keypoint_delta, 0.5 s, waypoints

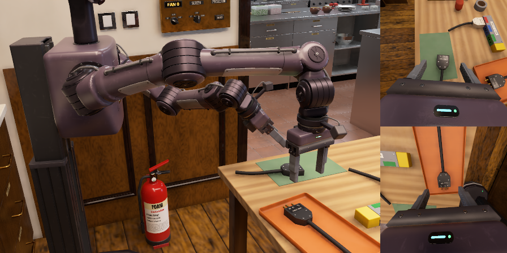R 272 476 803, 0 100 0, -90 0 -44, 73. L 255 490 1048, 69 72 8, 11 0 -99, 85. Camera 625, -1 39 92, 100 4 0

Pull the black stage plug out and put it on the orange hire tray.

R499501501499500499499500499 L500501500501499500500499500
